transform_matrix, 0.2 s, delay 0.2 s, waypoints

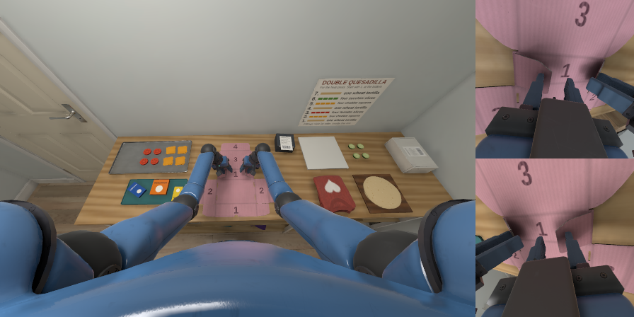R 567 -45 55, -1 37 -93, 1 -93 -37, 40. L 565 63 55, 0 -37 -93, 2 -93 37, 40. Base. Head 0 57. Camera 101 0 909, 54 0 -84, 0 -100 0
right matrix: 1.000 0.015 -0.006 0.567 0.016 -0.930 0.367 -0.045 0.000 -0.367 -0.930 0.055; gripper: 0.040
left matrix: 1.000 0.016 0.004 0.565 0.016 -0.929 -0.369 0.063 -0.002 0.369 -0.930 0.055; gripper: 0.040
base: 0.000 0.000 0.000
head: -0.002 0.996

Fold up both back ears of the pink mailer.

right matrix: 1.000 0.015 -0.006 0.567 0.016 -0.949 0.316 -0.050 -0.001 -0.316 -0.949 0.083
left matrix: 1.000 0.016 0.004 0.565 0.017 -0.949 -0.314 0.069 -0.001 0.314 -0.949 0.083; gripper: 0.041
head: -0.012 0.996
